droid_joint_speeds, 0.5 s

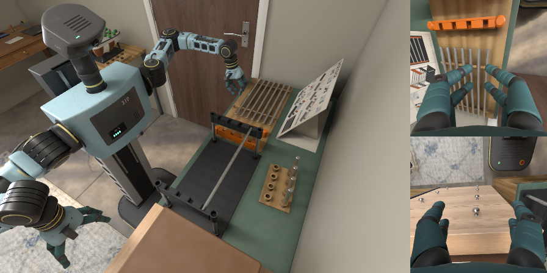R joints 139 96 -113 135 -74 111 133, 301 -340 255, 0 0 -100, 0 100 0, 112, tips 19 -66 131, 19 66 131, -19 66 131, -19 -66 131. L joints 85 120 -85 116 93 -74 -1, 318 539 164, 26 1 -97, -96 -5 -26, 20, tips 19 18 131, 19 -18 131, -19 -18 131, -19 18 131. Torso joints 619. Base. Camera 707 -274 835, -41 52 -75, 83 55 -7

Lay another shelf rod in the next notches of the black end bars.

[0.00, 0.00, 0.00, 0.00, 0.00, 0.00, 0.00, 0.00, 0.000, 0.000, 0.000, 0.000, 0.000, 0.000, 0.000, 0.000, 0.000, 0.000, 0.000, 0.000, -0.03, -0.07, -0.40, -0.15, -0.11, 0.40, -0.09, 0.82, 0.000, 0.000, 0.000, 0.000, 0.000, 0.000, 0.000, 0.000, 0.000, 0.000, 0.000, 0.000, 0.001, 0.000, 0.000, 0.000]
